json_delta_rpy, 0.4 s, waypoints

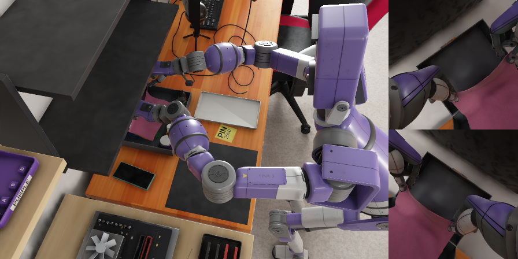R 761 -178 123, 51 9 -86, 85 13 51, 0, tips 16 43 124, 16 58 125, 6 45 63, -10 43 55. L 766 -8 126, 51 -6 -86, -85 11 -51, 0, tips 15 -44 126, 16 -58 126, 6 -45 63, -10 -43 55. Base. Camera 363 683 1128, 14 -56 -82, -97 -23 -1

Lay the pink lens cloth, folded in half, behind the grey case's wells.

{"right": {"position": {"x": -27.4, "y": 0.0, "z": -13.9}, "rotation": {"roll": -0.9, "pitch": 4.7, "yaw": -0.2}, "thumb": {"thumb_x": 0.7, "thumb_y": 9.2, "thumb_z": -3.3}, "index": {"index_x": 1.5, "index_y": -8.8, "index_z": -2.5}, "middle": {"middle_x": 0.0, "middle_y": 0.0, "middle_z": -0.2}, "ring": {"ring_x": 0.0, "ring_y": -0.8, "ring_z": 0.6}}, "left": {"position": {"x": -22.9, "y": -0.3, "z": -14.1}, "rotation": {"roll": 0.6, "pitch": 4.7, "yaw": 0.0}, "thumb": {"thumb_x": 1.1, "thumb_y": -13.6, "thumb_z": -3.7}, "index": {"index_x": 2.3, "index_y": 13.0, "index_z": -3.9}, "middle": {"middle_x": -0.1, "middle_y": 0.2, "middle_z": 0.4}, "ring": {"ring_x": 0.0, "ring_y": 0.8, "ring_z": 0.6}}, "base": {"forward": 0.0, "left": 0.1, "turn_left": 0.0}}
